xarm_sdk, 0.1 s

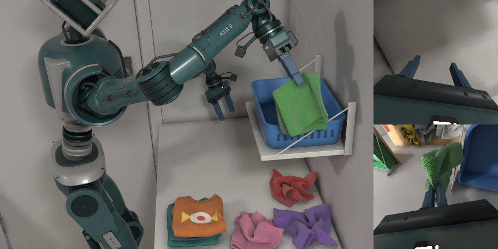R 512 -518 1318, 31 -53 -79, 21 85 -49, 8. L 565 195 877, 24 -27 -93, -75 -66 1, 74. Base. Camera -25 -1564 1845, 20 85 -48, 96 -27 -8
right.set_servo_cartesian([511.6, -517.8, 1318.2, -148.1, 22.0, 179.5])
right.set_gripper_position(60)
left.set_servo_cartesian([565.3, 194.8, 876.8, 179.7, -21.2, -48.5])
left.set_gripper_position(573)
base.move(0.0, 0.0, 0.0)

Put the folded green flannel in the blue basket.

right.set_servo_cartesian([513.7, -516.8, 1292.8, -147.4, 19.2, 178.3])
right.set_gripper_position(40)
left.set_servo_cartesian([565.6, 195.0, 876.6, 179.6, -21.2, -48.5])
